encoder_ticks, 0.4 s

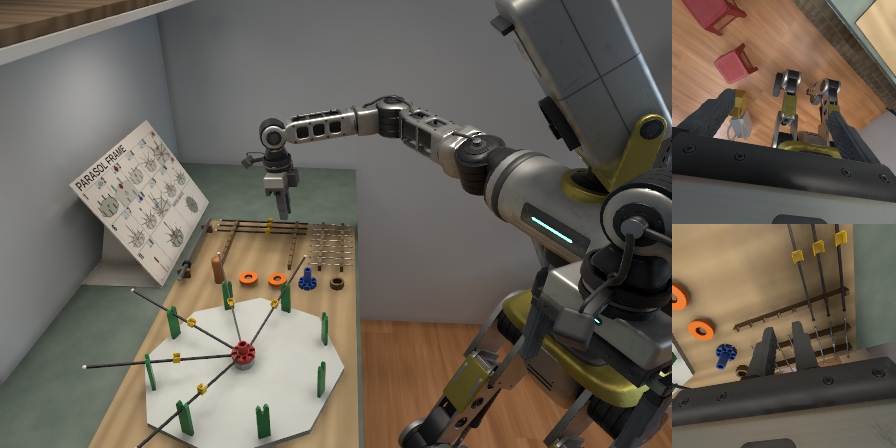R joints 64 92 -71 78 95 -89 20, 313 -596 119, -10 6 -99, -56 -83 0, 20. L joints 119 58 -82 129 123 -104 77, 282 199 322, 0 0 -100, 0 -100 0, 110. Torso joints 367. Base. Camera 650 372 701, -38 -77 -52, -90 43 3
2772,3094,1235,2935,3124,1038,2273,20,3404,2706,1114,3515,3453,861,2920,110,367,0,0,2048

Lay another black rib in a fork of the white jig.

2703,3063,1184,2817,3156,1128,2095,20,3404,2707,1114,3516,3453,861,2920,110,367,0,0,2048
